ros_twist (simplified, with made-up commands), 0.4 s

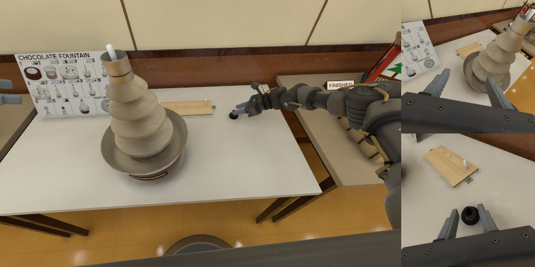R 723 -246 51, 41 64 -64, 84 -54 0, 40. L 490 409 389, 55 -61 -57, -74 -67 0, 73. Base. Camera 126 -7 638, 62 -6 -78, -9 -100 0

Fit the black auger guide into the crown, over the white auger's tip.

right_twist: {linear: {x: 0.006, y: 0.012, z: -0.028}, angular: {x: 0.00, y: 0.00, z: 0.00}}
right_gripper: {position: 0.040}
left_twist: {linear: {x: 0.000, y: 0.000, z: 0.000}, angular: {x: 0.00, y: 0.00, z: 0.00}}
left_gripper: {position: 0.073}
cmd_vel: {linear: {x: 0.000, y: 0.000}, angular: {z: 0.000}}
